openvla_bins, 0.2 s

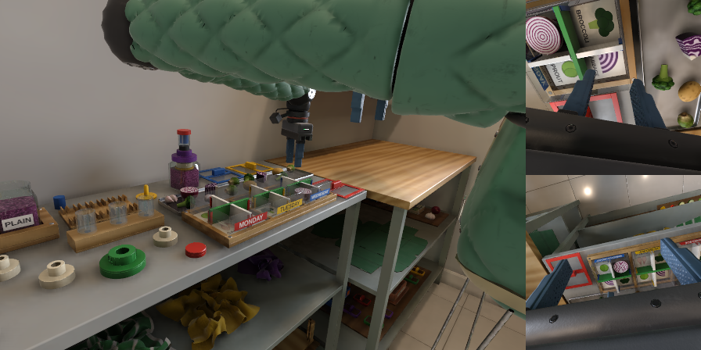R 236 -132 680, -6 96 29, -69 17 -71, 110. L 95 -43 940, -6 96 27, -39 -28 88, 44. Base. Camera 1164, 6 -96 -29

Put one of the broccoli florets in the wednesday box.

128 128 128 128 128 128 255 120 119 163 130 111 123 103 128 128 128
